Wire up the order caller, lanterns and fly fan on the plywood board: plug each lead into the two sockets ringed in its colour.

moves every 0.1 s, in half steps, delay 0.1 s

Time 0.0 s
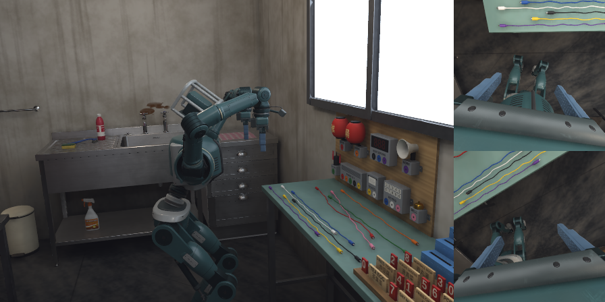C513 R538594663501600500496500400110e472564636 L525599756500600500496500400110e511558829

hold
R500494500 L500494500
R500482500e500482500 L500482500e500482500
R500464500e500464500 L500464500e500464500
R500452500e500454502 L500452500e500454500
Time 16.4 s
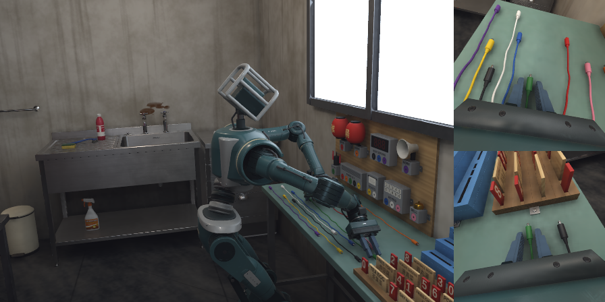C513 R629680585518565426403500476024e583613568 L602679743489564576599500515023e587595754

hold
hold
R500482500500500500503 L500482500500500500503
R501462504 L504462503500502500500
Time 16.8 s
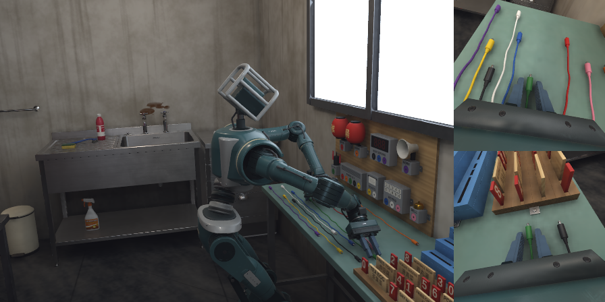C513 R629679585518565426403500476024e583613568 L602679743489564576599500515024e587595754

R505444517497504504500e516480511 L517440509500508500500
R512436535495508507500e536472527 L533426517500516500500
R516438556e547462540 L554428527500520500500
R513448568500500500500e548456546 L569444536500520500500
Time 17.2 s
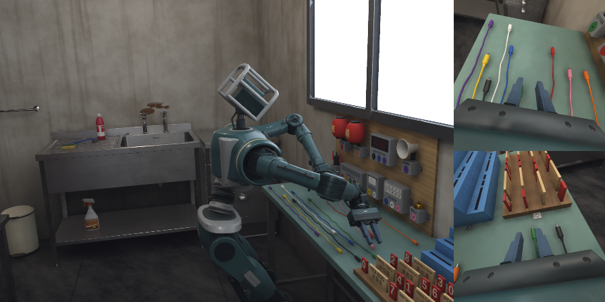C513 R630667590514564424402497480027e586609570 L607665745495565576600500507026e585586757

R508462573502496498500e546456547 L580466542500520500500
R504476572503494496500e541458551 L583484542500522500500e494492509
R503496570501492496500e540466555 L585506543500524500500e498508510
R500514561500492498500e536474558 L580520540500522498500e502534523
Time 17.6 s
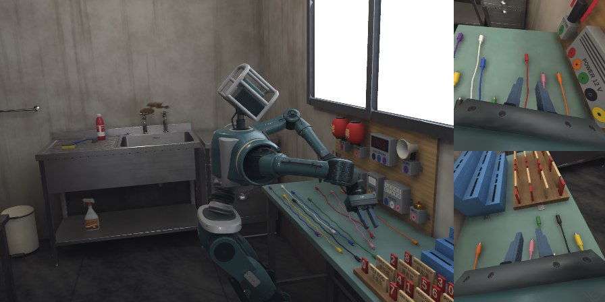C513 R632660606518564426403499476027e595599580 L624659754507565576600500491026e582580760

R501528537500494498500e526484544 L557534533500518498500e504544521
R504530513e512496521 L532536524500514500500e503540519
R502520500 L512522510e499524514
hold
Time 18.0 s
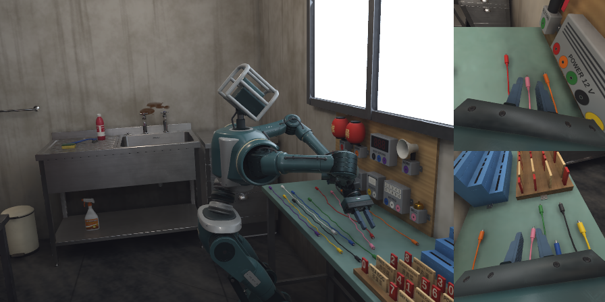C513 R632666612521564426404500473027e601596589 L634665761516564575598500479026e583588764

L500502500
hold
R501504496 L500506502
R501532484 L502528509e503532507
R501560472 L507550518500498500500e502550511
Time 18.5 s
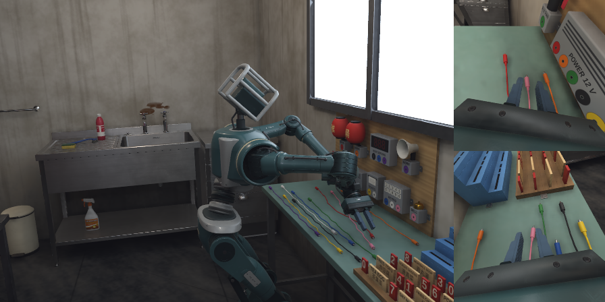C513 R632666612521564426404500473027e601596589 L635666761516565575598500479026e583589765

R504564470 L508556524e500548510
R505552476 L506548522e498542510
R503534484 L503534515e498534510
R502522490e498510498 L502522509e497526507
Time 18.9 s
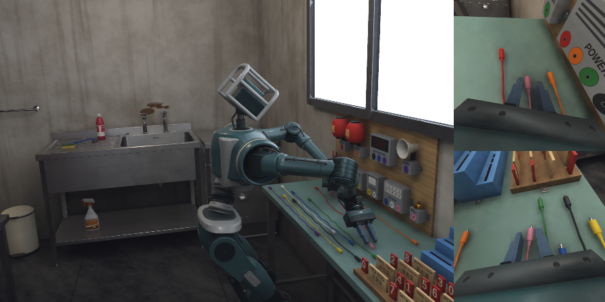C513 R633678607521564426404500473027e600602588 L636677765515564575598500480026e583599767

R503510496e500502500 L501508504
hold
hold
R502508498502500500474 L502500498500500500473
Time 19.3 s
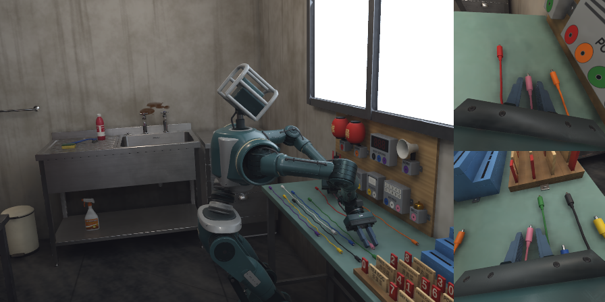C513 R633680606521564426404500473027e600603588 L636679767515565575598500480026e582603768

hold
hold
hold
hold
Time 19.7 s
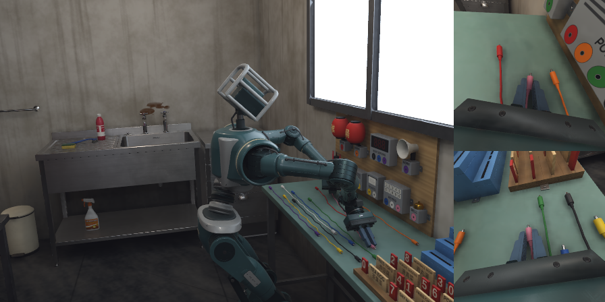C513 R633680606521564426404500473013e600603588 L636679767515565575598500480012e582603768

hold
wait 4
L502502498
hold
hold
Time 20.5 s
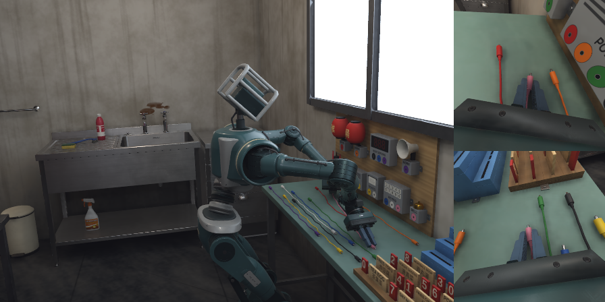C513 R633680606521564426404500473012e600603588 L636679766515564575598500480011e583603768

hold
R499490506 L500484492
R498472512502498502500 L499462484500502500500
R499456518500488500500 L501430474498510498500
R499452518500476500500 L502412466499518496500
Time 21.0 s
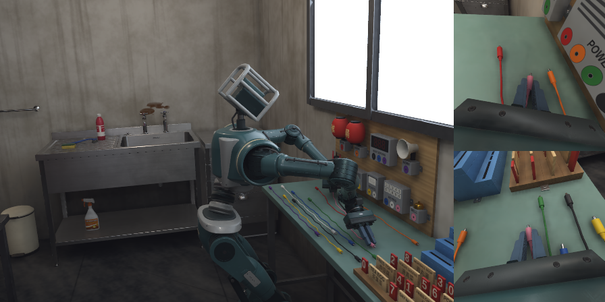C513 R633678607521565427404500472012e600601588 L636676765516564575598500479011e583600768

R503452517500470500500 L506404458497524493500
R509450516500468500500 L509406451497526493500
R513448517498468500500 L514414439495526493500
R517444519498466502500 L516422428495528493500
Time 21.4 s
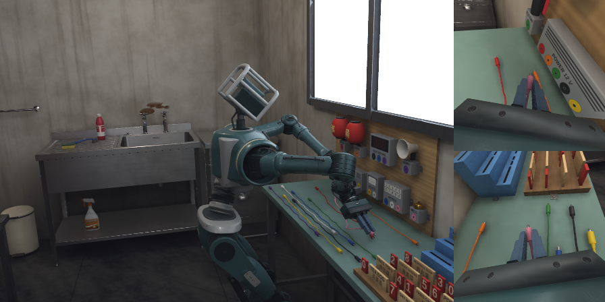C513 R634667611536565433412500453012e598595584 L638656756531565570593495464011e580587771

R521446518500464502500 L520434418494530491500
R525450517500464500500 L521448410494530491500
R529456518500464500500 L525464403492530490500
R531464518500464500500 L525482399490528490500
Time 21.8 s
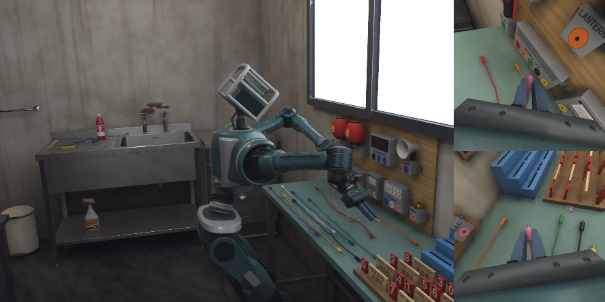C513 R638655615552564444427500432012e593589579 L642641739549565558582487445011e579578767

R533474519500464500500 L526496397488528490500
R533484519500464500500 L524508395488530490500
R535494519502464500500 L525520393486530489500
R533502521502464500500e479516473 L523528392486528489500
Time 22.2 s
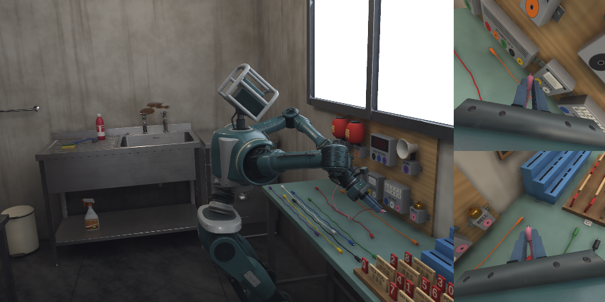C513 R645649619565564460448500415012e589586574 L647640716564565541568477430011e583579759

R533508519500466500500e482522476 L522534396485526491500
R535514519500466500500e485516481 L522540396483526491500
R537520521502466500500 L522544398483528491500
R537528521502466500500 L521546400483528491500
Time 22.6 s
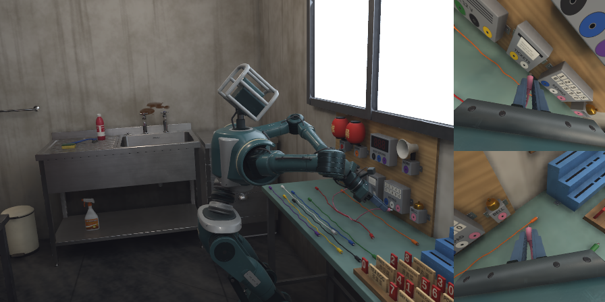C513 R653650623574564478472500404012e585589570 L652646694575563520551464421011e586586749

R539532522502464500500e492528488 L523546401481526490500
R543536522502464500500 L527546401480526490500
R550538524502464500500e504528501 L536546407480526490500
R556538527500464500500e514524511 L544544419480524490500
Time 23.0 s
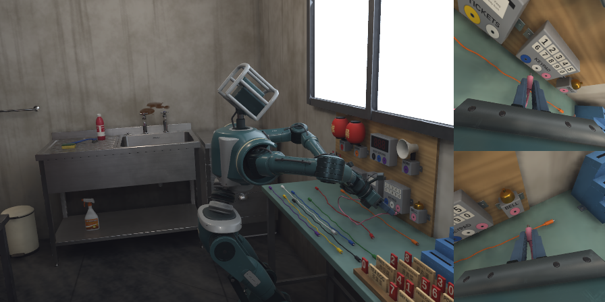C513 R661657628576565499497501400012e584594568 L657656672581559497532451419011e588596739

R552532524498472500500 L547532446483520491500
R543520520498480500500 L542520471487514491500
R524510513500490500500 L526512493
L510504500
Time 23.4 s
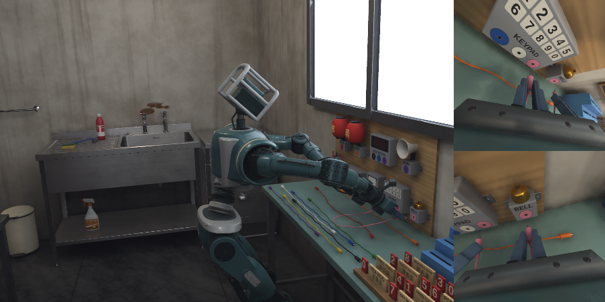C513 R672664633575564514518500402012e588597572 L667663659583552478517440422011e588607733

L502500500
R498498500 L502498500500500500500
R500498500500500500500
R500500500 L500500502
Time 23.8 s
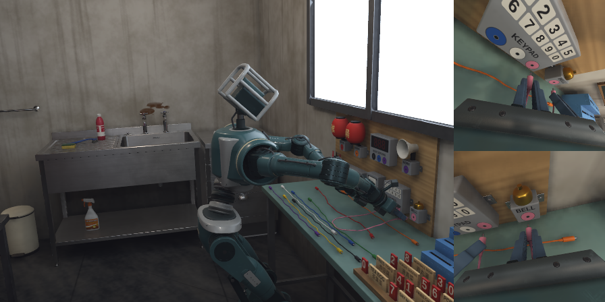C513 R673664633575564515520500402012e588597572 L668664659583551477516439422011e588608732

hold
R502500500 L502500500
R516500501 L516500503
R528500501 L527500505
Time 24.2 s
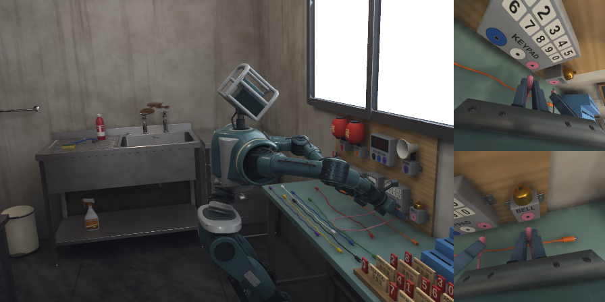C513 R673664633575564516520500402012e589597572 L668664659583551477516439422011e588608732

R526500503 L527500505
R520500504 L520500504
R516498503 L515500505
R516498503 L519500508
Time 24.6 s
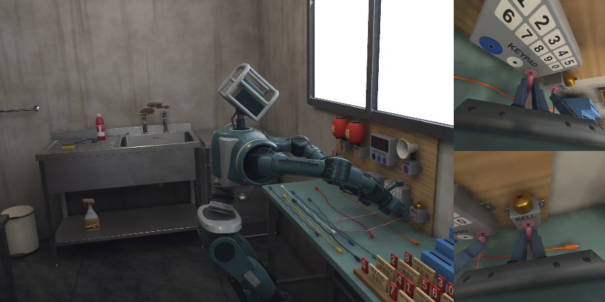C513 R678664634575564515520500402012e591597575 L673664660583551477516439422011e587609730

R522498504500498498500 L526500513500498498500
R528496505501498496500 L532498516501496496500
R529496506501500494500 L535498519
R528496505 L533498519
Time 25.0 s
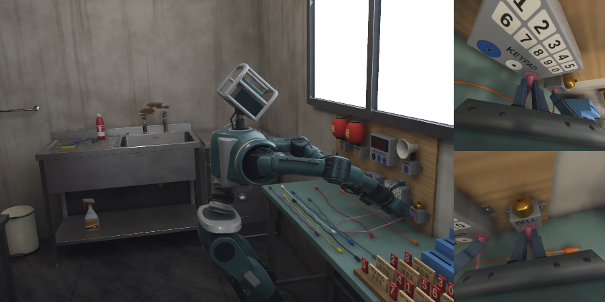C513 R680664634574565516521501402012e592597577 L675664661583551476515439422011e587609729

L533498520
hold
hold
R520494504 L525496517
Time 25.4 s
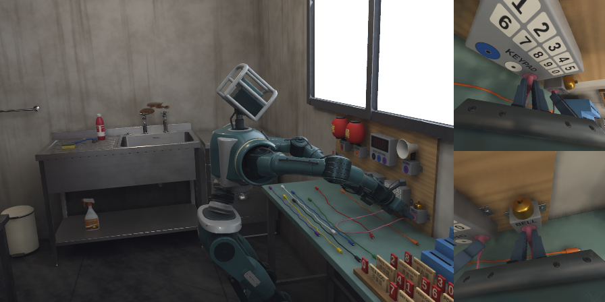C513 R680664634574565516520500402012e593597577 L675664661582552476515439422011e587609729

R514494503501500496500 L520496514
R512498502 L516498511
R509500504 L513500507501496496500
R504500503500500498500 L506502503
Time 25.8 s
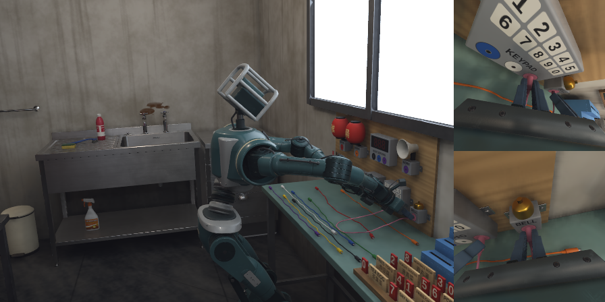C513 R680664634575565516520500402012e593597577 L675664661582551476515439422011e587609729

R496500501 L496500499500498500500
R496500501500498500500 L494500499
hold
hold
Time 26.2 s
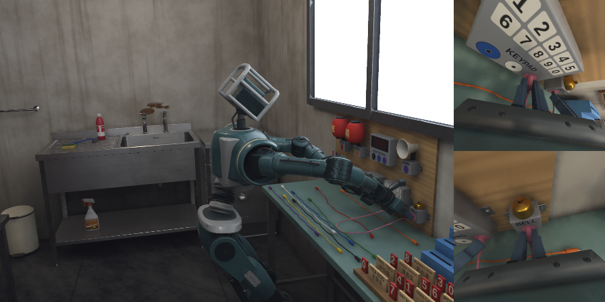C513 R680664634575565516520500402012e592597576 L675664661583551477516439422011e588609730

R498500502500500500512 L496500499500500500512
R500500502 L498500498
hold
R498500500 L498500500
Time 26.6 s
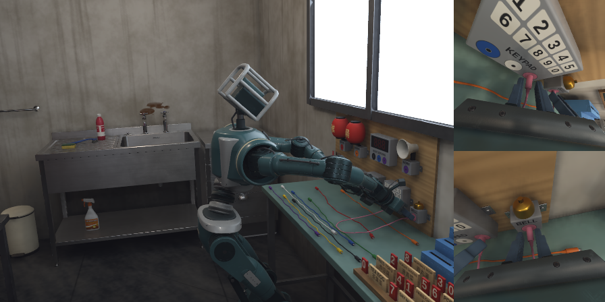C513 R680664634575564516520500402024e592597576 L675664660583551477516439422023e587609729

R484488497 L483492505
R471476492500502500500 L467478514502498500500
R465470491500508500500e479482480 L451460531507492503500
R469474490500516500516 L445448553513486505512e504432544
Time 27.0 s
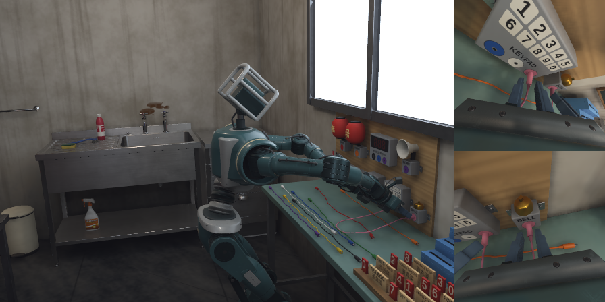C513 R676661633575565515519500402024e590596574 L670661662583552478517440422023e588607733

R478480490500522500500 L451450576519480508500
R486488487502526500500 L460460592520474510500
R492496486502528500500 L468476602520472510500
R496500487500528500500 L475486609519474510500
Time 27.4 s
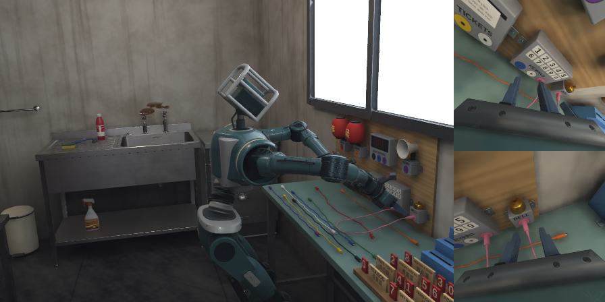C513 R672657631576565503502501400040e588594573 L660651679582558498532451419035e588593743

R497502485498528498500 L480496614518472512500
R499502485498528498500 L484502615518472512500
R499502485500528500500 L484506613518472512500
R499502485500528500500 L484510615516472511500
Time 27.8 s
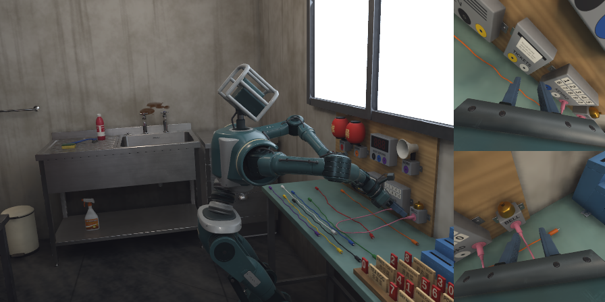C513 R671657627575564486481501402040e591595576 L655650702575562521551465422035e586587752

R499502485500528500500 L484512613514472513500
R499504484500528500500 L487514610514472513500
R499506484498526500500 L487516612514472513500
R499506482498526500500 L485518609514472511500
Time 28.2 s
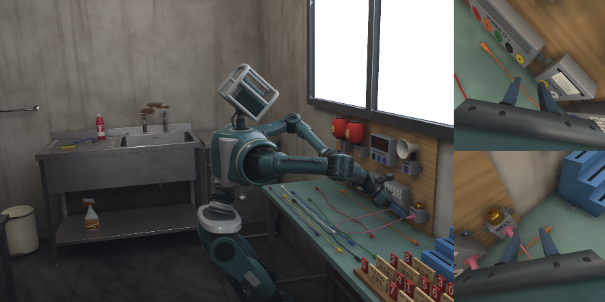C513 R671658624571564471461501408040e595595580 L652653727563565542569478431035e583585761

R498508479500528500500 L487518610514472511500
R498512477500528500500 L488522608512472512500
R503518476500528500500 L490532604512472512500
R507524475500528500500 L493540599512470512500
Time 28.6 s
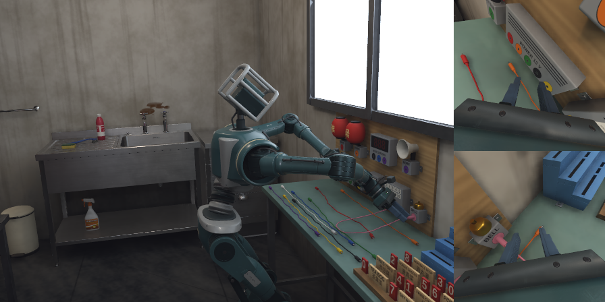C513 R671661620563564457444500417040e598597584 L649657750546566560583491446035e581587768

R508528481500522500500 L498542573510476510500
R507526487500516500500 L502538543507484507500
R503514493 L501522518503492505500
hold
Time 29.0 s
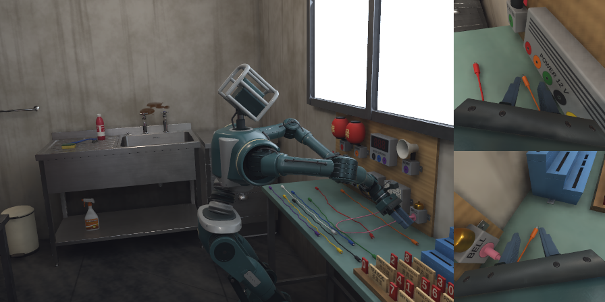C513 R672666616556565448432500427040e601600589 L649666764531564570591500459035e582593769

hold
L500500498
hold
R502500500
L500500500
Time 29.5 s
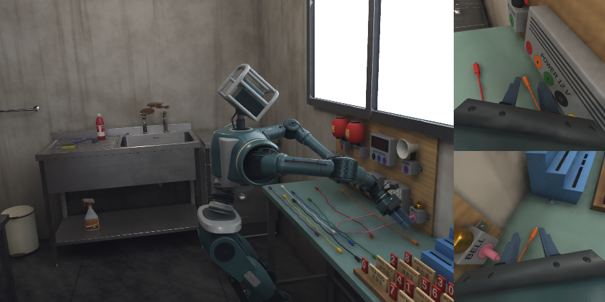C513 R672666616556565448432500427040e601600589 L649666764531564570591500459035e582594768

hold
hold
R503528494500502500500 L506528511500498500500
R509554487 L512554523
R513562484 L513560527500498500500
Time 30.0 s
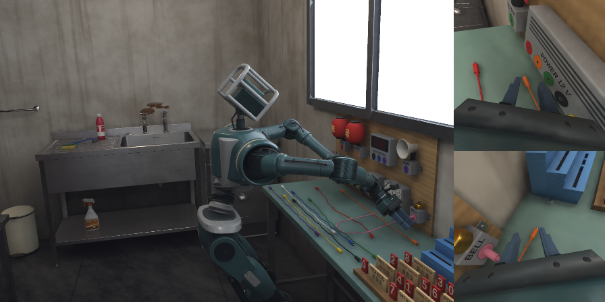C513 R673668615556564448431501427040e601601590 L649668765531564570592500460035e582595768

R513548486e501516506 L510548522e499544504
R510532490e506512511 L506534513e497536504
R507522493 L502522509e497522504
L501508504e500504500
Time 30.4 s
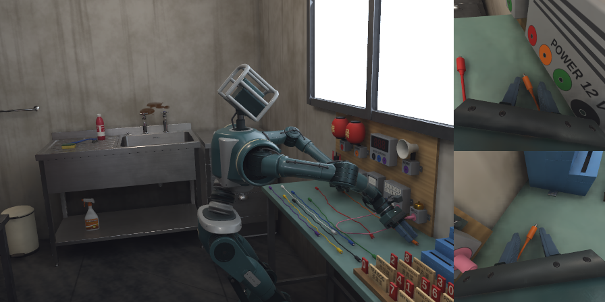C513 R675679612555565447431500428040e602606592 L651679769530564571592500461035e583604768

R500506498 Le500504502
hold
R500502498498502500460 L500504500500500500464
hold
